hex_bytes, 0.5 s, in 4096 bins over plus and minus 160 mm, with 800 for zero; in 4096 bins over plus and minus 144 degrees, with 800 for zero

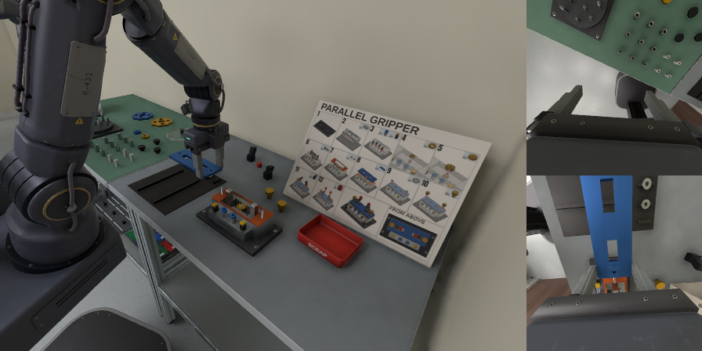R -132 378 629, 0 100 0, 64 0 77, 59. L -689 264 905, 0 100 0, 94 0 -35, 110. Base. Camera 494, 2 53 85, 100 -4 0

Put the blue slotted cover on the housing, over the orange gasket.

1787E58678018017FF8C38018057FF800800800000800800800
